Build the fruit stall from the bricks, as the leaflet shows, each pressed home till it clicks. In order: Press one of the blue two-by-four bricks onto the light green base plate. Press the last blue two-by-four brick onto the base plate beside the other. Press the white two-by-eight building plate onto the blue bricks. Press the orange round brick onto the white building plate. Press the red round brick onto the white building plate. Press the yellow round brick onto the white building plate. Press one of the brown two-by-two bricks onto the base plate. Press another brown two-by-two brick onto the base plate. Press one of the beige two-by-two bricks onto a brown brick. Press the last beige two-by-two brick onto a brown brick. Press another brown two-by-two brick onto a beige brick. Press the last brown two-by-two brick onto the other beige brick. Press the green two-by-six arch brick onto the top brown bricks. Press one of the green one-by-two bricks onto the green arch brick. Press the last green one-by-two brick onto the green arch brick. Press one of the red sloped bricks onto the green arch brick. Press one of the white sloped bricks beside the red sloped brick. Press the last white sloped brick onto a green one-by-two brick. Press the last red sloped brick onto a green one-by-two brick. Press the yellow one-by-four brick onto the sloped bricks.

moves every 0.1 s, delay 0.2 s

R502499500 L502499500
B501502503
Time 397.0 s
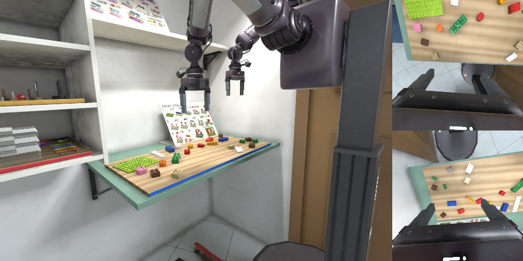C510 R555499520500600500425500434110e624388513 L500514440500600500575500566110e511420372

L501499499 B504508510
B508517519
B511526529
B514533538
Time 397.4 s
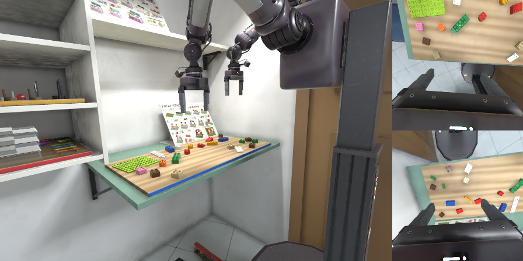C510 R550499518500600500427500432110e617388512 L497513436500600500573500568110e509420367

B517540546
B519545552
B521549557
B522553562
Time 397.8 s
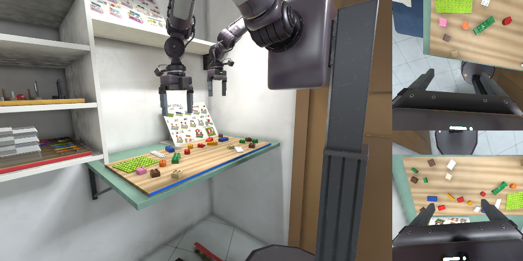C510 R520499500500600500437500422110e589388504 L479514412500600500563500578110e502420346

B522556564
B522557565
B522556565
B522554563
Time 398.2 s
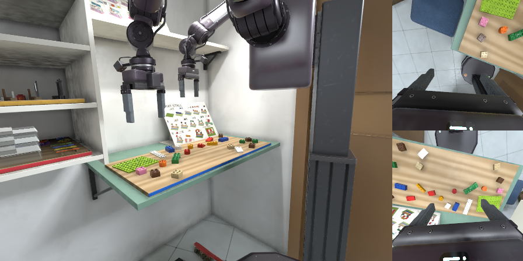C510 R488499474500600500451500413110e561388492 L463514380500600500549500587110e498420322

B521551559
B519547554
B517541548
B515535541
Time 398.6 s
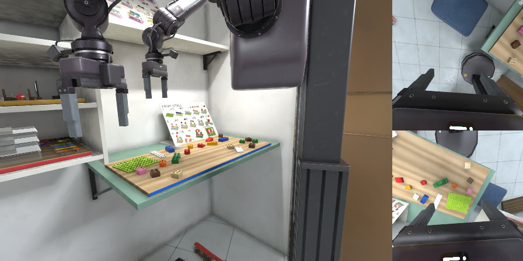C510 R459499437501600500469500405110e526388469 L452514340500600500531500595110e497420290

B513528533
B509520524
B506512514
hold
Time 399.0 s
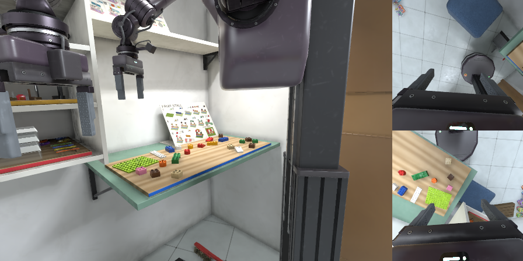C510 R445499412500600500480500402110e506388451 L449514315500600500520500598110e500420269

hold
hold
R501500500
hold
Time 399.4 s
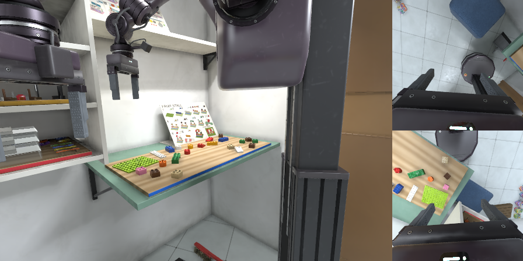C510 R443499410500600500481500402110e502388447 L450514313500600500518500598110e501420266

hold
hold
hold
hold
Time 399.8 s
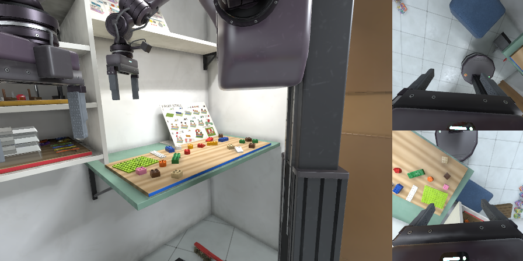C510 R443499409500600500482500402110e502388446 L449514312500600500518500598110e501420266

R503496508500508500460
R504494515500517500460
R505502522500526500460
R506513528500533500500e489515537
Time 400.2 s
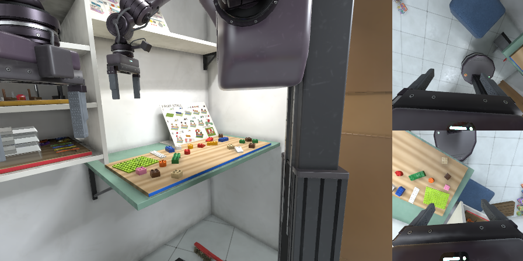C510 R444498412500600500469500405110e503388449 L449514312500600500518500598110e501420266

R507518532500536500460e482528551
R507520534500537500460e483535553
R507521533500538501467e487539550 L501499501
R508521532501538501500e491544547
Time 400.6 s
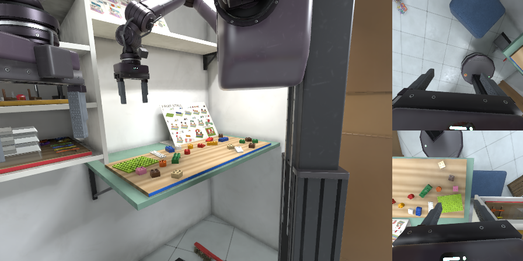C510 R446505425500600500425500434070e498398470 L449514313500600500518500598110e501420266

R508520532501537500500e497539539
R508520532500538500500e503529530
R507520532500538500500e506529528
R507521532500537500500
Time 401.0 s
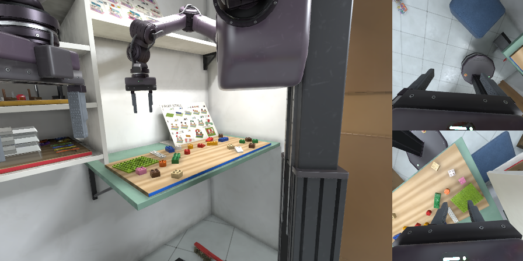C510 R449515440500600500401500488042e497414488 L449514312500600500518500598110e501420265

R507521533500538500500
R507520533501538500500
R507520532501537500500
R507520531500538501500
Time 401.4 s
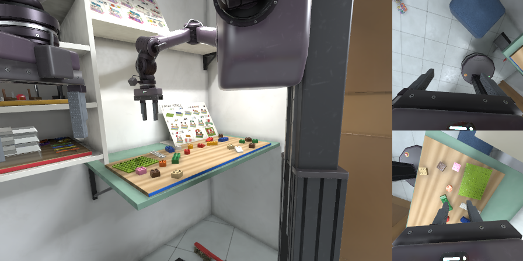C510 R451523452500600500408500539042e501423497 L449514313500600500518500598110e501420265

R507521532500538501500
R507521532500537500500e514524515
R507520532500538500500e513522512
R507520532500538500500
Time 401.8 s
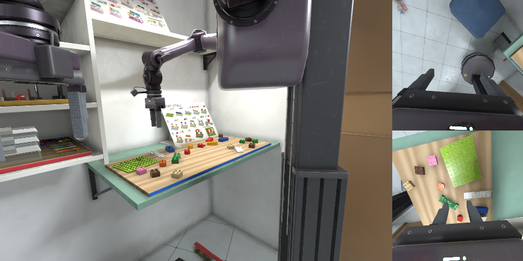C510 R454534468500600500451500587042e510434506 L449514312500600500518500598110e501420265

R507520532500538501500
R506520531501538501500
R506520531501537500500e512518507
R506520532500537500500
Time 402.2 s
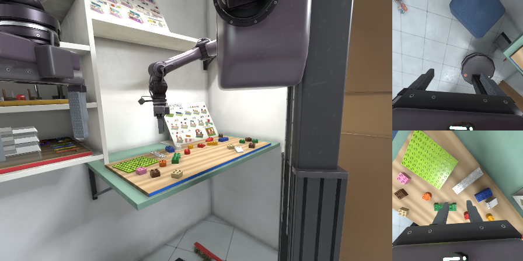C510 R457543483500600500508500600042e517441511 L449514313500600500518500598110e501420265

R507521532500538500500
R507521531500538500500
R507521529500536501500
R506522527501532501500
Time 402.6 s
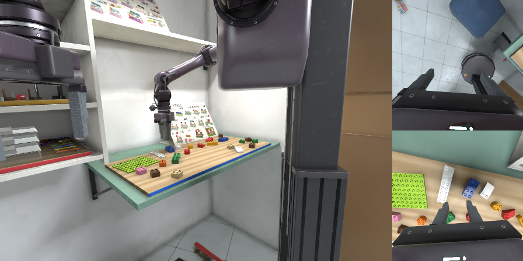C510 R459552495501600500556500583042e521447513 L449514313500600500518500598110e501420266

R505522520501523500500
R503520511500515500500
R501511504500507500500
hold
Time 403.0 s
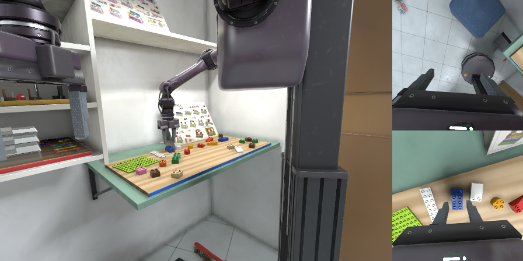C510 R462563506501600500587500550042e523452514 L449514313500600500518500598110e501420266

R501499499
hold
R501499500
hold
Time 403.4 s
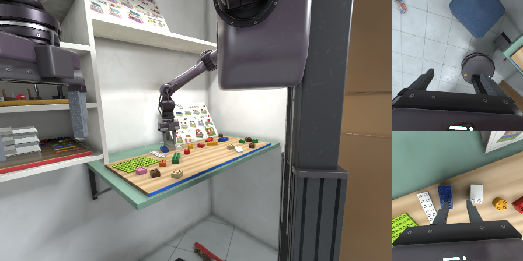C510 R462564506501600500587500549042e523453513 L449514313500600500518500598110e501420266

R501499500500500500504
hold
R496500499
R489502498500502501500e486498495
R484503497500503501500e482499493
R482503497500503500500
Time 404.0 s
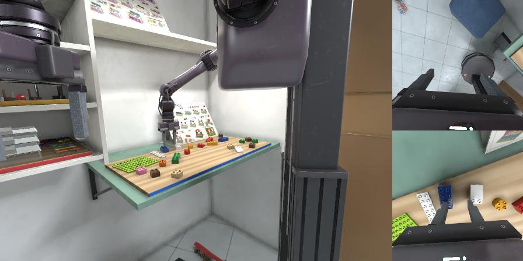C510 R461564506501600500587499548046e522453513 L449514313500600500518500598110e501420266

R487507498500502500500
R494511499
R501512500
R501509500
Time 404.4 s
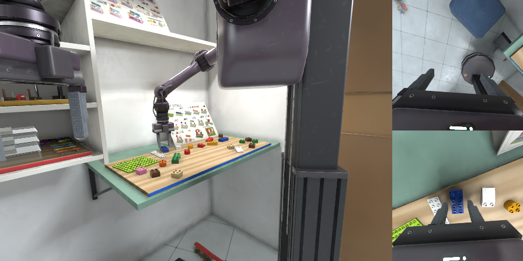C510 R453566505500600500589500545046e514453510 L449514313500600500518500598110e501419266

R501505501
R501501500
R501500499
hold
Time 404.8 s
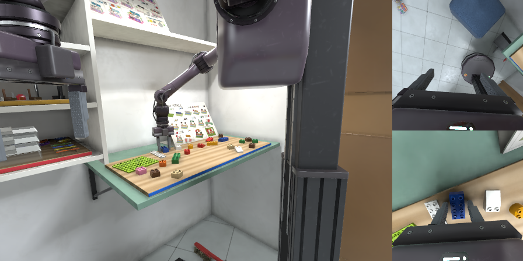C510 R453571506500600500589500545046e513456509 L449514313500600500518500598110e501420265

R501499499500500500460
R501499500500500500460
R501499500500500500460
R501499500500500500460
R501499499500500501469
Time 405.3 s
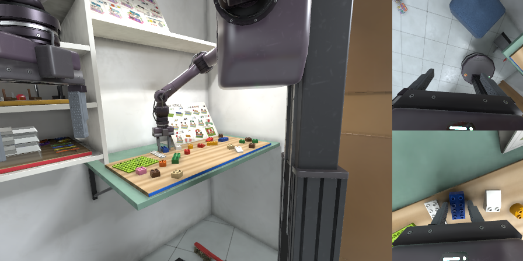C510 R453571506500600500589500545036e513456509 L449514313500600500518500598110e501419265

hold
R501499500500500500500
R501500500
hold
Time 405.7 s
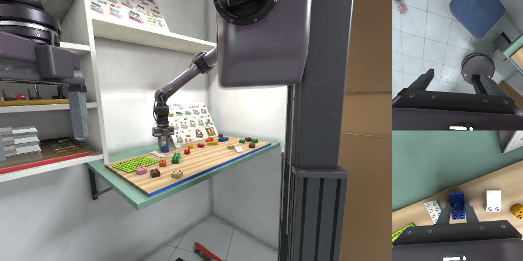C510 R453571505499600500589501545031e513456510 L449514313500600500518500598110e501419265

hold
R500487498500501500500
R499474494500504500500
R495472480500515500500
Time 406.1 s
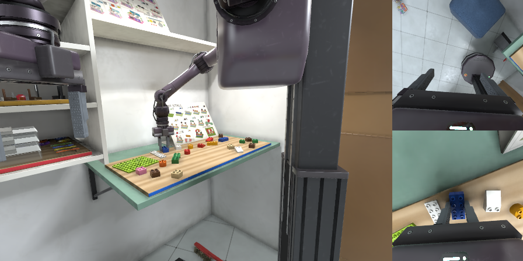C510 R453571506500600500589500545031e513456510 L449514313500600500518500598110e501419265

R490478463500526500500
R486488453500532500500
R484499449500535500500e473506486
R484503448500536500500e468508482
